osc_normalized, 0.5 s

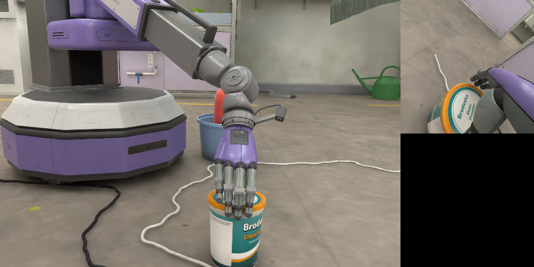R 750 -96 130, 0 0 -100, 66 -75 0, 93, tips 15 -20 117, 21 114 113, 4 114 118, -12 115 114, -28 108 94. Camera 1134 -574 402, -71 67 -23, 68 73 2

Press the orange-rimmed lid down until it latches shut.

[-0.007, 0.000, 0.079, 0.000, 0.000, 0.000, -1.00, 0.000, 0.007, 0.007, 0.000, -0.009, 0.006, 0.000, -0.020, 0.007, -0.001, -0.013, 0.007, 0.000, -0.014, 0.007]
